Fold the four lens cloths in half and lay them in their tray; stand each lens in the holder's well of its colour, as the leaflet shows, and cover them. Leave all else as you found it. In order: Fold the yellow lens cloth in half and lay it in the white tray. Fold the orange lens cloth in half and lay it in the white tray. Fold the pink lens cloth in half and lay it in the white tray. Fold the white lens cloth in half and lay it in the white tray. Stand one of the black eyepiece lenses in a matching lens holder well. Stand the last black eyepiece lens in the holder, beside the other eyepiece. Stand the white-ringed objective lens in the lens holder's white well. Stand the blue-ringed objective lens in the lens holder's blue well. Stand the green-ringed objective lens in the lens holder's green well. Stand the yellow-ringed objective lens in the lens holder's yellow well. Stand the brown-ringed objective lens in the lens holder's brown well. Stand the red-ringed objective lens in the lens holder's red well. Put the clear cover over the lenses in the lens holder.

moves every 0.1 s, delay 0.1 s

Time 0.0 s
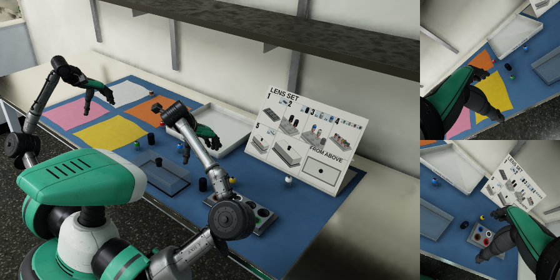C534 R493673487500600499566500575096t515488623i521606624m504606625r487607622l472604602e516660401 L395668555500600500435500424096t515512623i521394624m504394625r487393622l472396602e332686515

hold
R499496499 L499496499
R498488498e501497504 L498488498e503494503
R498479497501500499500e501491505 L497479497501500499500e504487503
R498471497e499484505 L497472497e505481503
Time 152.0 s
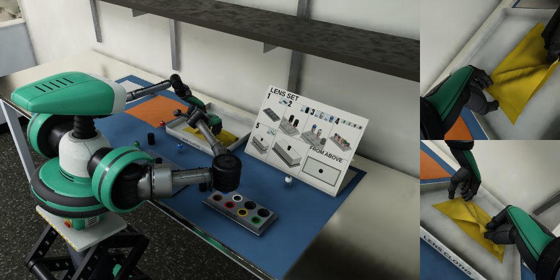C534 R499717585508596526546473585000t515541625i522552626m503551626r487547622l472549609e514680472 L484722620493599485412487455040t515481624i521426626m504426625r487425622l472423609e386687593

R493508500498506499500
R494509500498506500500 Lm500496501
R496508501498506500500
R498507501498505500500
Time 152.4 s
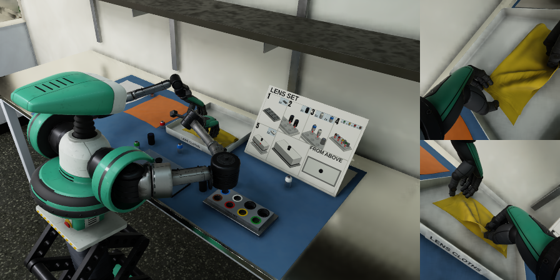C534 R497721585512597522553475581000t515541625i522552626m503551626r487547622l472549609e513681476 L484722620493599485412487455040t515481624i521426626m504426625r487425622l472423609e386687593

R499503500498503500500t500508497i499495498m501500499r500503500l500503501
R499501500498501501500t500504498i499497499r500504500l500504501
R499500499497500502500t500495499i499505499m500507500r501506498l501507500
R499501499496500503500t500500499i499501499m500502500r500505500l500505500
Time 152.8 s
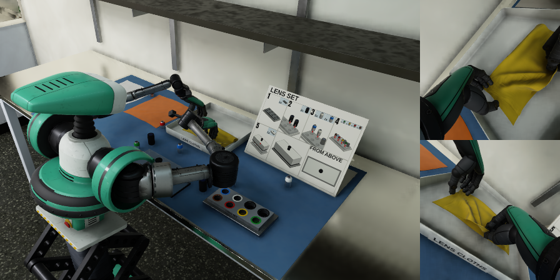C534 R496722585511597520556477580000t515540625i522553626m504552625r487550622l472552610e512681477 L484722620493599485412487455040t515481624i521426626m504425625r487425622l472423609e386687593

R498500498495500504500t500494499i500508499m500507500r500508500l500509500
R498498498494500504500t500497500i500503500m500504500r500505501l500505500
R498497497494500504500t500492500i500507500m500510500r500508500l500508500
R498496497494500504500t500497500i500502500m500504500r500504500l500503500
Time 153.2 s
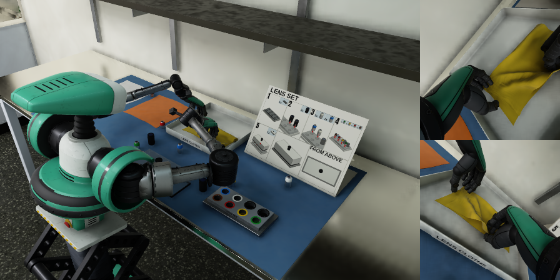C534 R495722584506599512557486581008t515536624i521559625m504559625r488558622l472560609e512680479 L484722620493599485412487455040t515481624i521426626m504425625r487425622l472423609e386687593

R498494498494499504500t500493500i500507500m500506500r500508500l500508500
R499492498494500504500t500497500i500503500m500501500r500503500l500503500
R502488498495500504500t500493500i500507500m500506500r500507500l500507500 Lm500497501
R504485498496500503500t500498500i500502500m500502500r500502500l500502500
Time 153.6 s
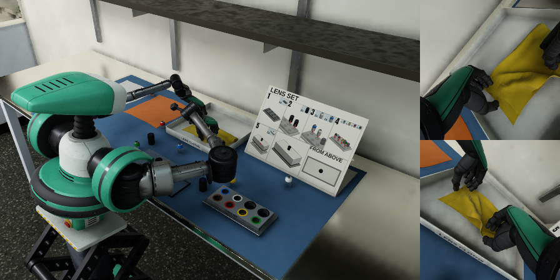C534 R494719582501600504557496582020t515529624i521565625m504565625r488565621l472567609e511678480 L484722620493599485412487455040t515481624i521426626m504425625r487425622l472423609e386687593

R509482497497500502500t500496500i500504500m500504500r500504500l500504500
R512483497
R516483498500498500500
R515487499500496500500
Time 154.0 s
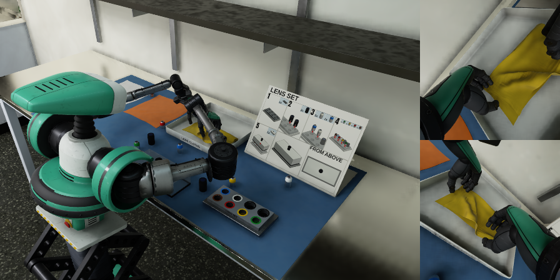C534 R498712581498600501557500582029t515525624i521569625m504569625r488569621l472571609e512675479 L484722620493599485412487455040t515481624i521426626m504426625r487425622l472423609e386687593

R510492500
hold
hold
hold
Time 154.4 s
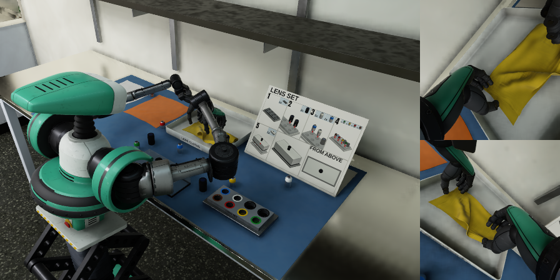C534 R501710581498600501554500584029t515525624i521569625m504569625r488570621l472572609e512674478 L484722620493599485412487455040t515481624i521426626m504426625r487425622l472423609e386687593

R504503502499498501500t500502500i500499500r500499500l500499500
R509506505498496502500t501507499i500497500m500499500r500496500l500496500
R512510507497494504500t500503500i500496500m500496500
R513512507496493504500t500503500i500499500m500499500r500496500l500496500
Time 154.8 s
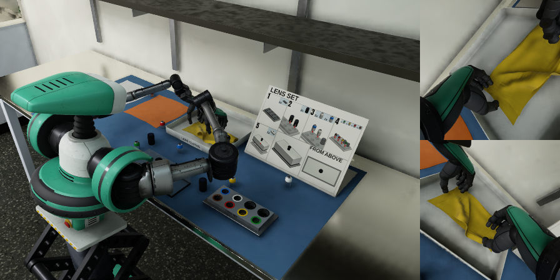C534 R505712583495600497549505587022t515529624i521566625m504567625r488566621l472568609e512675479 L484722620493599485412487455040t515481624i521426626m504425625r487425622l472423609e386687593

R513514506495492505500t500499501i500499500m500499500r500498500
R512515506495491505500t500499500
R509516505495491504500t500504499i500497500m500498500r500499500
R507516503495492504500t500502500i500498500
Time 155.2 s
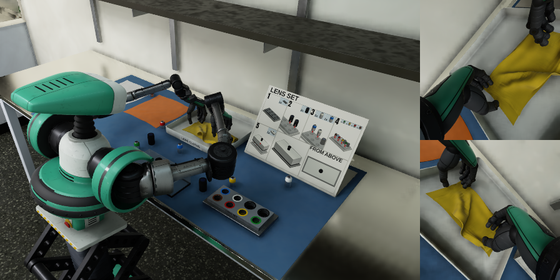C534 R508718584490599490539513591022t515529624i521565625m504567625r488564621l472566609e510677483 L484722620493599485412487455040t515481624i521426626m504426625r487425622l472423609e386687593

R505514501496494503500i500499500m500499500
R503512500497495502500t500505499i500497499m500499499
R500509497t500500499i500499500m500499500
R498506494t500504499i500498500m500499500
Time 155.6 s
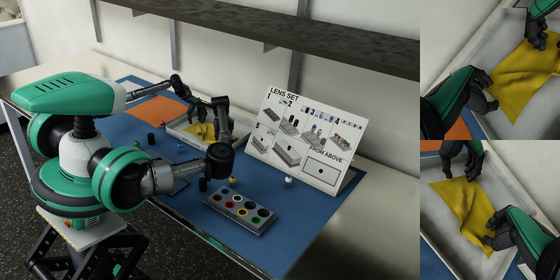C534 R509723584487598484531519593016t515533623i521563625m504565625r488564621l472566609e509679485 L484722620493599485412487455040t515481624i521426626m504426625r487425622l472423609e386687593

R496503491t501505499i500497500m500498500
R494501489i500497499 Lm499497502
R492500487t500495501i500502500m500499500
R492500487t499493502
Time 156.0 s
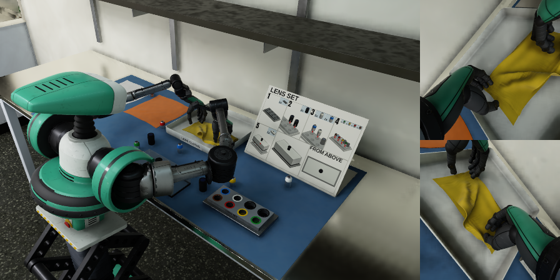C534 R507723579488598485532518593013t516534623i521562625m504563625r488564621l472566609e511680480 L484722620493599485412487455040t515481624i521426626m504426626r487425622l472423609e386687593

R493500488i500503501
R494501490 L499502500t500498500i500502500m500500501r500502500l500502500
R496502494 L499497499500501501500t501495500i500503500m500502500r500507500l500507500
R498503498 L498491498501502501500t500498500m500503500r500503500l500502500
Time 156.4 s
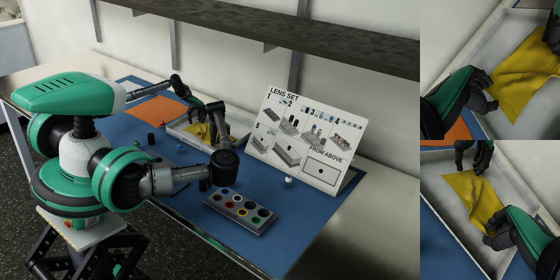C534 R505724576488598485532518593018t515530625i521563625m504563625r488564621l472566609e513680476 L484722620492599485412486455037t515479624i521427626m504426626r487428622l472426609e386687593

L497487495501503501500t500498500m500502499r500505500l500504500
L496487492501503501500t500494499i500504499m501503499r500504500l500504500
Rm500501501 L494492486500504501500t500496500i500504500m500504500r500502500l500502500e493496504
Re500498501 L492497481499505502500t500497500i500502500m500502500r500503500l500503500
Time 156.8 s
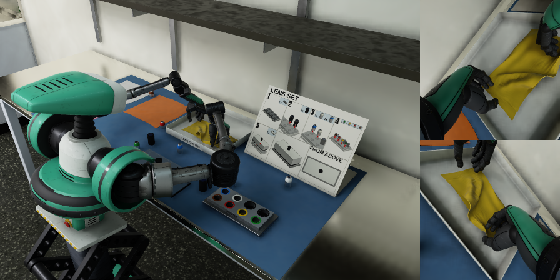C534 R505724576488598485532518593018t515530625i521563625m504563625r488564621l472566609e513680476 L483717617491599487410486459028t515474624i521431625m504430625r487433622l472431609e384685594

L490500478499505502500t500501500m500501500r500501500l500501500
L491499477499504502500t500501500i500501500m500501500r500502500l500502500
Ri500501500 L492503479t500496499i500503499m500502499
Rm500502501 L494506483499501501500t500499500i500502500m500502500
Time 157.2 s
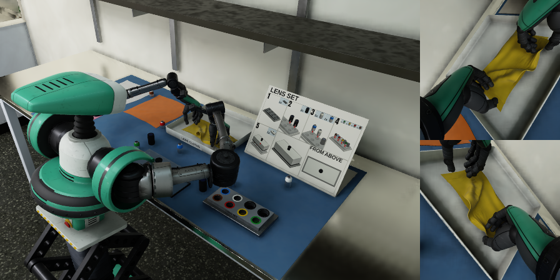C534 R505724576488598485532518593018t515530625i521563625m504563625r488564621l472566609e513680476 L479718608488598486408483464026t515474624i521433625m504432625r487435622l472432609e380686595

L495509489i501500500m500501500
L497509493t500497500i500502500m500501500
L499507495t500501500i500500501m500499500
Rm500502502 L500503498t500497500i500502500m500501500
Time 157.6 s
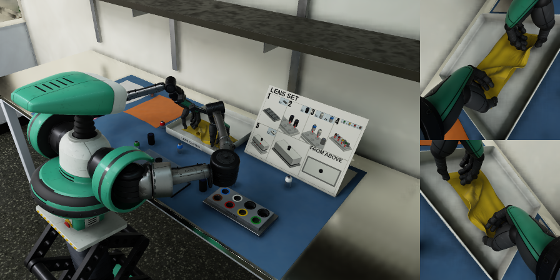C534 R505724576488598485532518593018t515530625i521563625m504563625r488564621l472566609e513680476 L477721604487598486408483465022t515471624i521434625m504433625r487435622l472433609e378688595

Lt500500501m500502500
Rm500503502 Lt500498500i500502499m500501500
Lt500494498i500504499m500502499
R500502499 L500501500502500500500t499500500i500500501m500501500
L501503499504501501500t500502501i500499501
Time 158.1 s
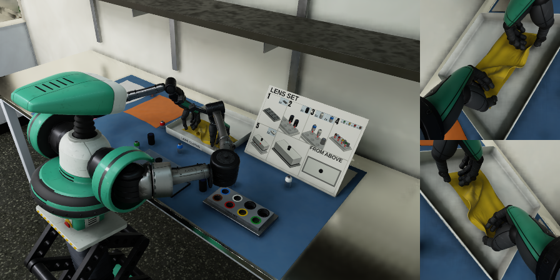C534 R505724576488598485532518593018t515530625i521563625m504563625r488564621l472566609e513680476 L477721604487598486408483464016t515468623i521437625m504435624r487435622l472433609e378688595

L501504499504501502500t500503501
Rm499503501 L501503499
L499502500501500501500
L497502502
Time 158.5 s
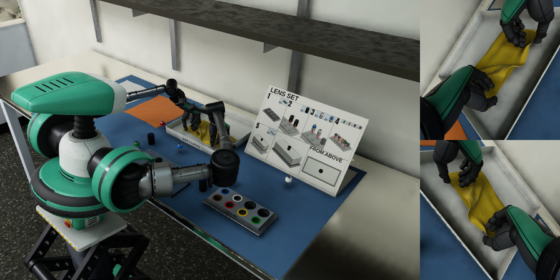C534 R505724576488598485532518593018t515530625i521564625m504563625r488564621l472566609e513680476 L477722604485598490408483465020t515470624i521436626m504436625r487435622l472433609e379688595

Rm500504501 L495501504
L494501505
L494501504
hold
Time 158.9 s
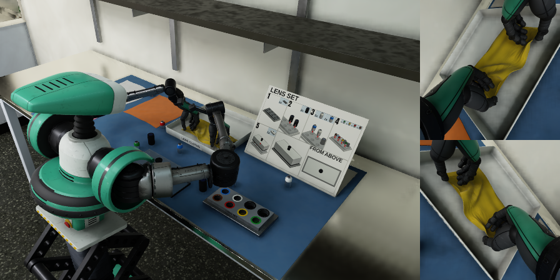C534 R505724576488598485532518593019t515530625i521564625m504564625r488564621l472566609e513680476 L475723606485598490408483465020t515471624i521436626m504436625r487435622l472433609e377688596

Ri500499500 L499501501
Li500500499
Rm500503502
Li499499500m500500501
hold
L498500501
L496501501
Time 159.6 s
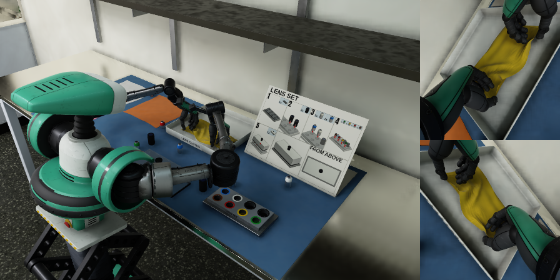C534 R505724576488598485532518593018t515530625i521563625m504563625r488564621l472566609e513680476 L475722606485598490408483465020t515470624i520435625m504436626r487435622l472433609e376688596

L494501501
L494501501i501500500
hold
L499501500500500500500
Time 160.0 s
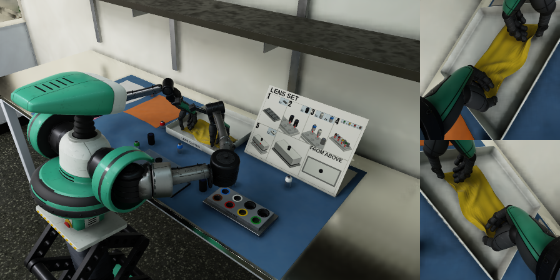C534 R505724576488598485532518593018t515530625i521563625m504563625r488564621l472566609e513680476 L473722606485598490408483465020t515470624i521435625m504436626r487435622l472433609e374688596

hold
L500501500
Lm500499500
R500500500 L500500500
R500497500 L500497500
R501494500t500499500i500501500m500504501r500501500l501501500 L500493501500499500500t500501500m500499500r500499500
R501490501 L500490501500498499500i500499500m500499500
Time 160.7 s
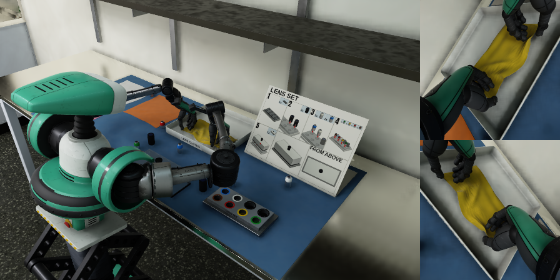C534 R505723576487598485532519593019t515530625i521563625m504566627r488564621l472566609e513679476 L473722606485598490408483464020t515471624i521435625m504435625r487435622l472433609e374688596

R502486501501501500500t500498500i500503500r500502500l500502500 L501487501501498499500t500502500i500498500m500498500r500498500l500499500
R502484501502502500500m500499499r500502500 L501486502501497498500m500499500
R504484503502503499500t500497500i500504500m500501499r500504500l500503500 L502484504501495498500t500503500i500497500m500497500r500497500l500497500
R506483506502504498500t500497500m500501499r500503500 L503485507501493498500m500498500
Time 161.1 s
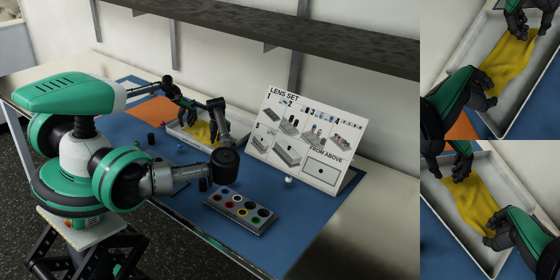C534 R506717576487598487534517593024t515528625i521566625m504567626r488567621l472569609e513677476 L474716607488599491410485460024t515473624i521433625m504433625r487432622l472431609e375686597

R510482509503505497500t500495500i500504500m500504500r500504500l500504500 L506484510502492497500t500505500i500496500m500496500r500496500l500495500
R513483512504507497500i500503500m500503500r500503500l500504500 L507485513502491496500
R515484514505508496500t500496500i500504500m500504500r500504500l500504500 L509485515503489496500t500505500i500495500m500495500r500496500l501495500
R515485515505508496500t500496500i500504500m500504500r500504500l500504500 L509486516503488496500r500497500e506491500
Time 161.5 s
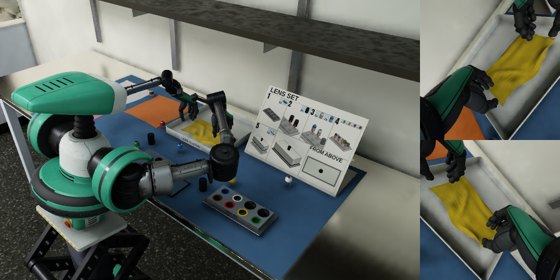C534 R510711580490599492541512590032t515523625i521570625m504570625r488571622l472573610e512674479 L476711611493599492414490450032t515477624i521429625m504430625r487429622l472427609e377684596

R514488514504507496500t500496500i500504500m500504500r500504500l500504500 L509488514503489496500t500504500i500496500m500496500r500496500l500496500e506491500
R513490512504506497500t500497500i500503500m500503500r500503500 L507490513502491496500
R509492508503504498500 L506493508501494497500
L502497504
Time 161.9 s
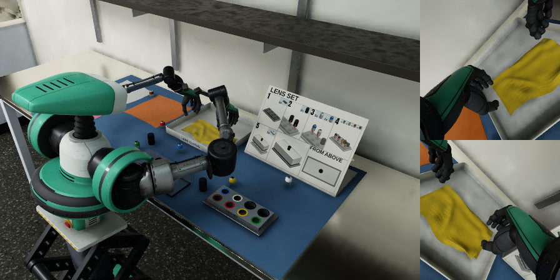C534 R516706586494600498550504587040t514519625i521575625m504575625r488575622l472577610e511673482 L480706617499600494421496438041t515481624i521425625m504425625r487425622l472422609e379681596

R501499501
R500500500
hold
hold
L500499500
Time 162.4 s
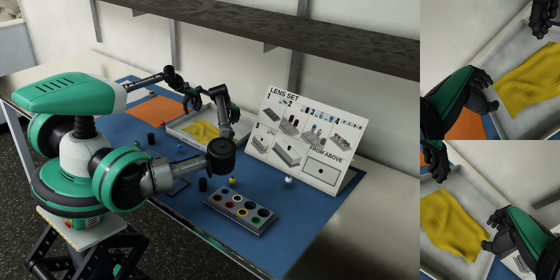C534 R516706587495600499551504586041t514519625i521575625m504575625r488576622l472577610e511673482 L480706618500600495422496437041t515481624i521425625m504425625r487424622l472422609e379681596

B500502500
B500509500
B500519500
B500530500
B499539501
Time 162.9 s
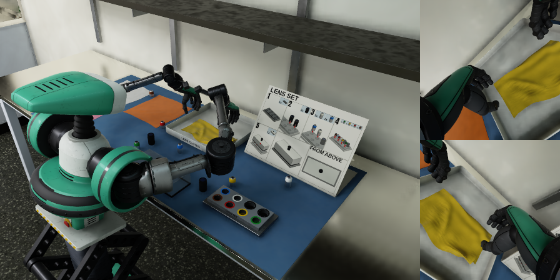C534 R514706589494600499551504586041t514519625i521575625m504575625r488576622l472577610e506673486 L477706620499600495422496437041t515481624i521425625m504425625r487424622l472422609e374681601

B499548501
B499555500
R499499500500501499500 B500561500
B499565500
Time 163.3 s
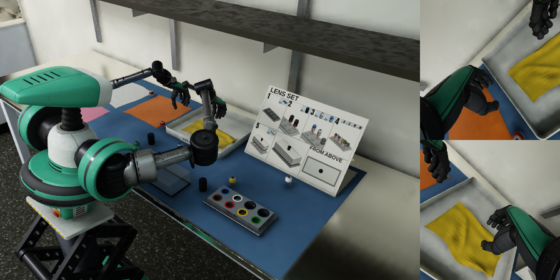C534 R498706602495600499551504586041t514519625i521575625m504575625r488576622l472577610e489673500 L461706634500600495422496437041t515481624i521425625m504425625r487424622l472422609e358681614

B499567500
B499568500
B500566501
B499563501
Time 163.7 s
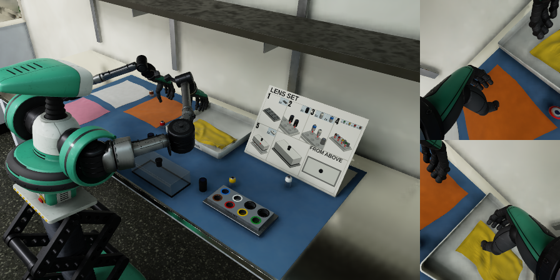C534 R474706622495600499551503586041t514519625i521575625m504575625r488576622l472577610e469673518 L438706653500600495422497437041t515481624i521425625m504425625r487424622l472422609e337681632

B499558500
B499552500
B500543500
B500534501
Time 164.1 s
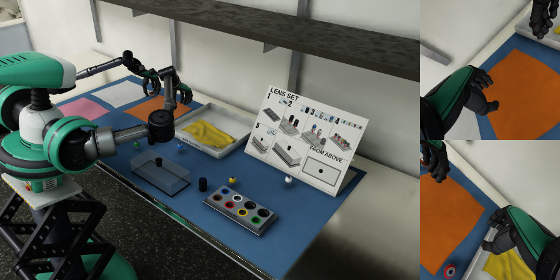C534 R459706635496600499551503586041t514519625i521575625m504575625r488576622l472577610e453673532 L423706666500600495422496437041t515481624i521425625m504425625r487424622l472422609e321681645

B500524500
B500514500
hold
hold
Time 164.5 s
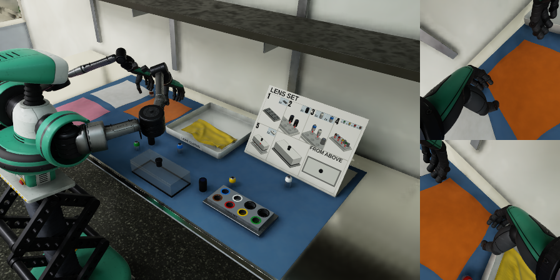C534 R452706641496600499551503586041t514519625i521575625m504575625r488576622l472577610e447673536 L416706672500600494422496437041t515481624i521425625m504425625r487424622l472422609e315681650

hold
hold
hold
R499505501 L499505501
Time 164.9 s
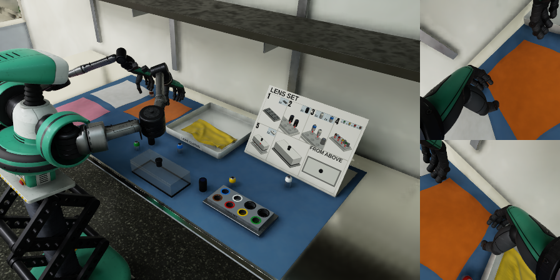C534 R453706641495600499551503586041t514519625i521575625m504575625r488576622l472577610e448673536 L416706672500600495422496437041t515481624i521425625m504425625r487424622l472422609e315681650

R500512501 L500511501
R500519501 L500517501
R499521502 L500520502
R499522502 L500521503
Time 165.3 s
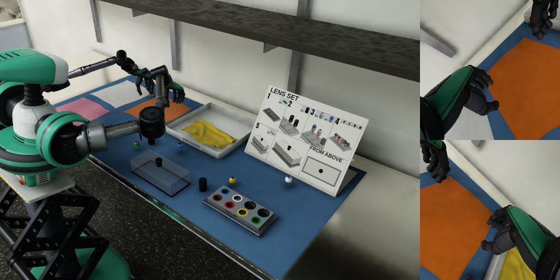C534 R453712641495600499551503586041t514519625i521575625m504575625r488576622l472577610e448675536 L417712672500600495422496437041t515481624i521425625m504425625r487424622l472422609e315684650

R499522502 L499521503
R499521502 L499519502
R499518502 L500517501
R499514501 L500513501
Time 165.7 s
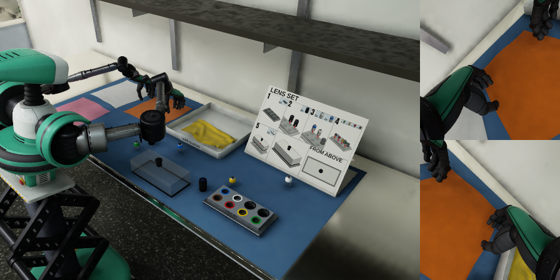C534 R452720642495600499551503586041t514519625i521575625m504575625r488576622l472577610e447679536 L416719673500600495422496437041t515481624i521425625m504425625r487424622l472422609e314688649

R500510500 L500510500
R500508499 L499508500
R500506499 L500506500
R500503500 L500503500
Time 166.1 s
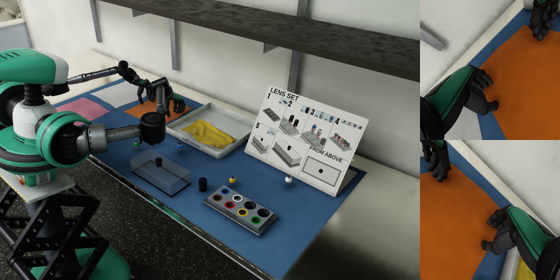C534 R452725642495600499551503586041t514519625i521575625m504575625r488576622l472577610e447680536 L417723673500600495422496437041t515481624i521425625m504425625r487424622l472422609e313689649

R500501500
L500500500
hold
hold
R500500500 L500500499
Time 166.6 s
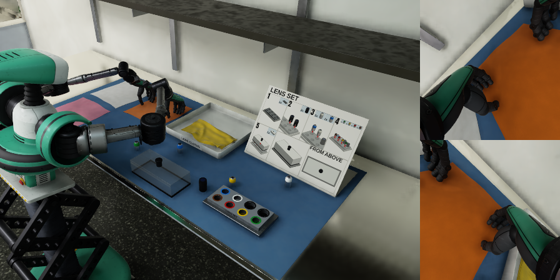C534 R452725642495600499551503586041t514519625i521575625m504575625r488576622l472577610e447680536 L417724673500600495422496437041t515481624i521425625m504425625r487424622l472422609e313689649

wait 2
L499500500
R499500500t501507500i500495500m500495500r500495500l500496500 Lt500494500i500505500m500505500r500506500l500504500
hold
Ri500495500m500495500r500495500l500496500 Li500505500m500505500r500506500l500504500
Rt500505500i500495500m500494500r500495500l500496500 Lt500496500i500505500m500505500r500506500l500505500
